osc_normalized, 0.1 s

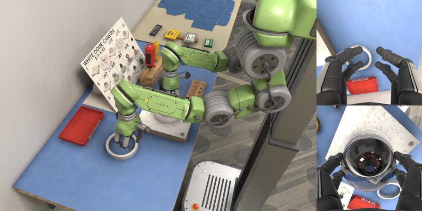R 377 20 127, 0 0 -100, -58 82 0, 102, tips 19 -60 147, 18 57 147, -18 58 147, -18 -60 147. L 435 326 169, 0 0 -100, 26 97 0, 27, tips 19 22 147, 18 -22 146, -18 -21 146, -18 22 147. Base. Camera 143 904 1042, 21 -66 -72, -95 -32 2

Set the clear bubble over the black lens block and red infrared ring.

[0.000, 0.005, -0.008, 0.000, 0.000, 0.000, -0.38, 0.000, 0.000, 0.000, 0.000, 0.000, 0.000, 0.000, 0.000, 0.000, 0.000, 0.000, 0.000, 0.000, 0.000, 0.000, 0.000, 0.000, 0.000, 0.56, 0.000, 0.000, 0.000, 0.000, 0.000, 0.000, 0.000, 0.000, 0.000, 0.000, 0.000, 0.000, 0.000, 0.000, 0.000]
